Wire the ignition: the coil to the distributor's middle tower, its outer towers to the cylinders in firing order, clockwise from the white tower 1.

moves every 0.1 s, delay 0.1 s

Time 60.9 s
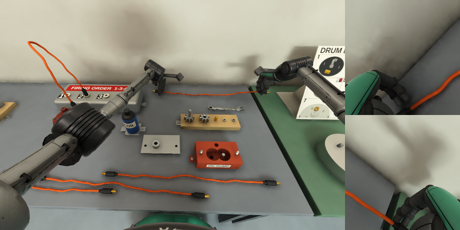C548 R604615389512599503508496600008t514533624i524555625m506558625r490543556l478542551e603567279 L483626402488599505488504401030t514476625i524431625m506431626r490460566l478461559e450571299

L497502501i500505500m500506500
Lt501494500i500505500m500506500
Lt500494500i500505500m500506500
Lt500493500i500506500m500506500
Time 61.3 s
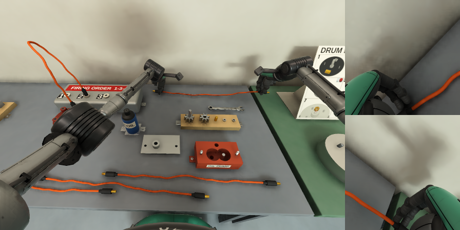C548 R604615388512599503508496600008t514533624i524555625m506558625r490543556l478542551e603567278 L483626402488599505488503401018t515471625i524437626m506439626r490460566l478461559e450571299

Lt500497499i500506500m500504499
L498503500i500506500m500501499
Li500506500
Lt501492498i499502499m499504498
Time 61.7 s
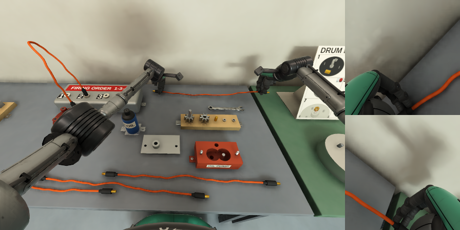C548 R604615388512599503508496600008t514533624i524555625m506558625r490543556l478542551e603567278 L483626402488599505488504401012t514469625i524444626m507442626r490460566l478461559e450571299

Lt502482495i498506497m499509496r500500498l501499499
L499503499t503474491i497510495m499513494r500500497l501500497
Lt503471489i497512495m499513494r500500497l501500497
Lr500500497
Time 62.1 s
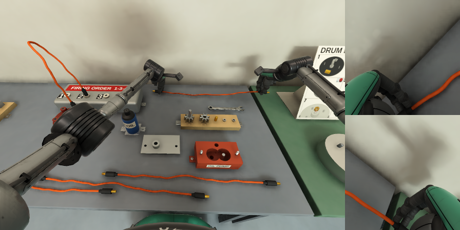C548 R604615389512599503508496600008t514533624i524555625m506558625r490543556l478542551e603567279 L483626402488599505488504401009t514468625i523445625m506443625r490460564l479461558e450571299

Li498512495r500500497l501500498
Lm500513494r500500497l500500498
L499500500
R499499500 L499496500t504472489m500514494r500500497l500500498
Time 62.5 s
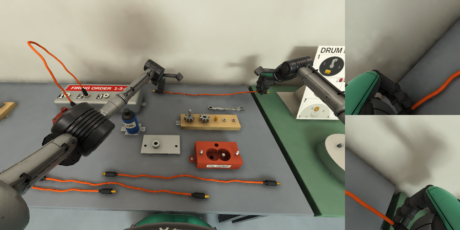C548 R604615389512599503508496600008t514533624i524555625m506558625r490543556l478542551e603567278 L483626402488599505488504401008t514467625i523445625m506443625r490460561l479461555e450571299

R496495498500500501500 L500487498500500498500
R492489495500501503500 L499477494500500497500
R485479489501501507500 L497467487500499494500i497513495r499499498l500499499
R477471485502501510500 L494459482500498491500
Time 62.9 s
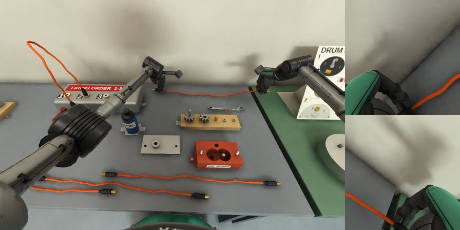C548 R603613387511599503508497600008t514533624i524555625m506558625r490543556l478542551e604567277 L483621401490599505488504401008t515467625i524445625m508442626r491460558l479461553e447572298

R472464481502501511500 L491453476500497488500e465513490
R469462480502501513500 L489450474500497487500t503471489m497515493r500499499l500499499
R469460480502501514500 L488451473500497486500
R471460480502501515500 L487452473500497484500
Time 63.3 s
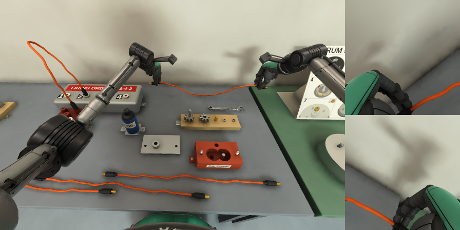C548 R592601381496600505511495599008t514533624i524555625m506557625r490543556l478542551e610566272 L480604393504600506493506400008t515467625i524446626m507443626r490459557l478460552e434578294

R473459480502502517500 L486454473499497483500i497514494r500498499l500499499
R475460479502502518500 L485456474499496482500
R476460479503502519500e511493486 L484459474499496481500
R478461480503502519500e511493485 L483460474500496480500
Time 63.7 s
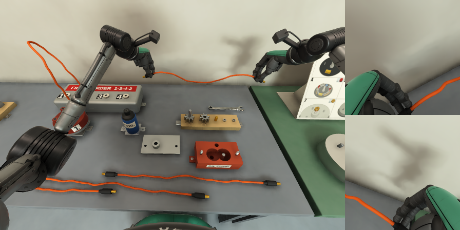C548 R580584373474596509514495599008t514533624i524555625m506557625r490543556l478542551e614564266 L476585382526596507499508400008t515467625i524445626m505443626r490457556l478458551e425581289

R478460480503502520500e510494486 L484460474500496480500
R477461480503501520500e508496487 L484460474500496480500
R477461481503501519500 L484460474500496480500
R477462481503502519500 L483461475500496480500
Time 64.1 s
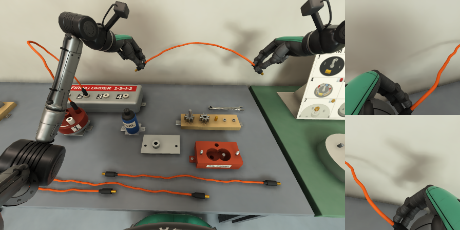C548 R570568365450585514519495598008t515533624i524555625m506557625r490543556l478542551e618562260 L470569372550586510507508401008t515467625i524445626m505443626r490457556l478458550e420585284

R477463480503502519500 L484461475500496480500
R477462480503502519500 L484461474500497479500
R477462480503501519500 L485461474500497480500
R477463480503501519500 L485462475500496480500
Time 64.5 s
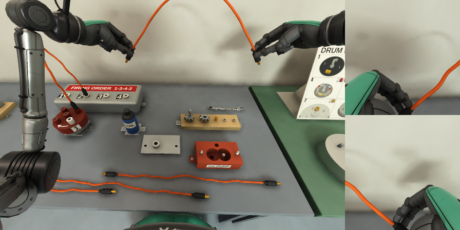C548 R561552357430569519523497597008t515533624i524555625m506557625r490543556l478542551e621561255 L465553362571569515515506401008t515467625i524445626m505443626r490457556l478458550e418588279

R478466482503501518500 L486464476500496481500
R481470484502501516500 L487469478500497483500
R486477488502501512500 L490477484500498488500
R491485492501501508500 L494485490499499492500
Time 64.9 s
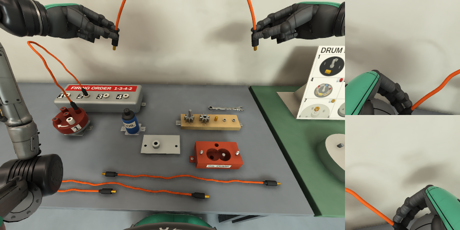C548 R552538350416549523526499597008t514533624i524555625m506557625r490543556l478542551e622562253 L459538352585548519521502402008t515467625i524445626m505443626r490457556l478458550e419590278

R495493497 L498492496
hold
R500500500
hold
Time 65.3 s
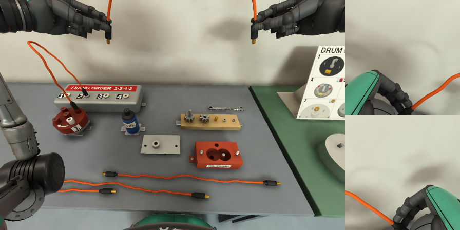C548 R549533348413543524527500596008t514533624i524555625m506557625r490543556l478542551e622562252 L458533349588542520522500402008t515467625i524445626m505443626r490457556l478458550e420590278

hold
hold
hold
hold
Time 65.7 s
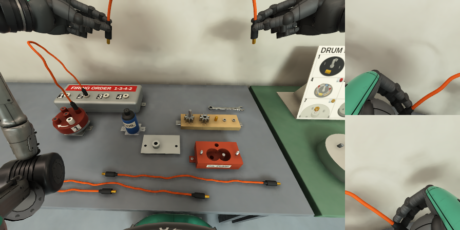C548 R549533348413543524527500596008t514533624i524555625m506557625r490543556l478542551e622562252 L458534349588542520522500402008t515467625i524445626m505443626r490457556l478458550e420590278

B500501500
B500507500
B500516500
R497499500 B499526501
B499534501
